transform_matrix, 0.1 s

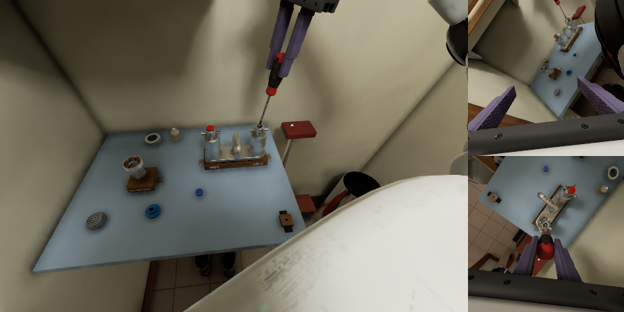R 466 -348 325, 9 11 -99, 99 8 10, 31. L 205 315 331, 70 -60 -38, -68 -42 -60, 128. Base. Head -30 48. Camera 138 -39 497, 58 -33 -74, -50 -87 0
right matrix: -0.089 0.992 0.090 0.466 0.991 0.079 0.109 -0.348 0.101 0.099 -0.990 0.325; gripper: 0.031
left matrix: -0.201 -0.681 0.704 0.205 -0.682 -0.418 -0.599 0.315 0.703 -0.601 -0.381 0.331; gripper: 0.128
base: 0.000 0.000 0.000
head: -0.523 0.836

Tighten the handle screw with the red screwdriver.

right matrix: -0.526 0.847 0.085 0.466 0.850 0.517 0.104 -0.348 0.044 0.127 -0.991 0.325; gripper: 0.027
